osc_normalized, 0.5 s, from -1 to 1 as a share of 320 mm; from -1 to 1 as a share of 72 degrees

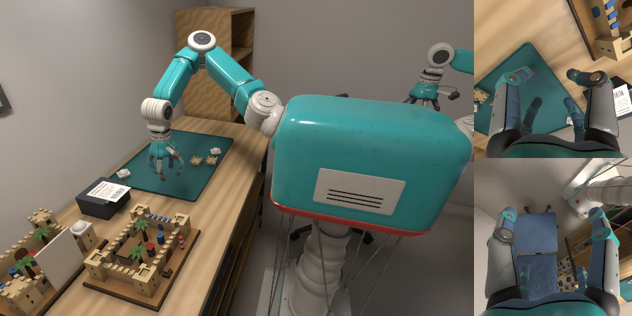R 345 -239 260, 0 0 -100, 0 100 0, 126, tips 0 -73 123, 72 0 123, 0 72 123, -72 0 123. L -62 560 132, -1 0 -100, -99 -17 1, 58, tips 0 36 123, 35 0 123, 0 -36 123, -36 0 123. Base. Camera -661 158 632, 81 22 -54, 27 -96 1

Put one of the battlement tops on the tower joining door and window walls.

[0.000, 0.000, 0.000, 0.000, 0.000, 0.000, -1.00, 0.000, 0.000, 0.000, 0.000, 0.000, 0.000, 0.000, 0.000, 0.000, 0.000, 0.000, 0.000, 0.422, 0.038, -0.020, 0.000, -0.001, -0.068, 0.08, 0.000, 0.000, 0.000, 0.000, 0.000, 0.000, 0.000, 0.000, 0.000, 0.000, 0.000, 0.000, 0.000, 0.000, 0.000]
